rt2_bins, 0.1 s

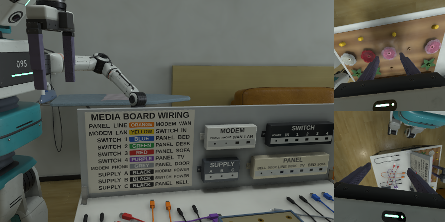R 342 -149 453, 0 0 -100, 0 100 0, 128. L 435 323 60, 4 -14 -99, 96 29 0, 72. Base. Camera 692 -777 538, -12 97 -23, 99 13 2

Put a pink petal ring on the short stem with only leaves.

0 128 128 128 128 128 128 0 128 128 122 128 128 128 112 128 128 128
